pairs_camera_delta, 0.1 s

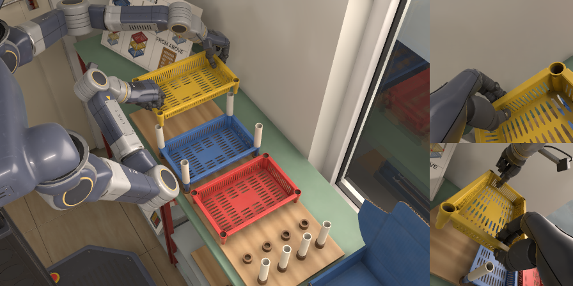R -183 -107 1351, 18 52 83, 83 -54 16, 0, tips 16 43 123, 24 57 125, 6 57 125, -10 40 59, -21 40 53. L 8 -253 1469, 0 63 78, -85 41 -33, 1, tips 15 -36 124, 24 -53 125, 5 -50 123, -10 -41 57, -22 -41 51. Base. Camera 1215, 0 -63 -78

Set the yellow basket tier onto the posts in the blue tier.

R: position x=+30 y=+38 z=-30 rotation rx=-0.4 ry=-0.1 rz=+0.3 thumb thumb_x=+1 thumb_y=+15 thumb_z=-6 index index_x=-3 index_y=-10 index_z=-4 middle middle_x=+0 middle_y=-9 middle_z=-4 ring ring_x=+0 ring_y=+1 ring_z=-2 little little_x=+0 little_y=+1 little_z=-1 | L: position x=+30 y=+37 z=-31 rotation rx=+0.1 ry=+0.2 rz=-0.1 grip=-1 thumb thumb_x=+1 thumb_y=-21 thumb_z=-8 index index_x=-2 index_y=+12 index_z=-5 middle middle_x=+1 middle_y=+5 middle_z=-2 ring ring_x=+0 ring_y=+0 ring_z=+0 little little_x=+0 little_y=+0 little_z=-1 | base forward=+0 left=+0 turn_left=+0.0
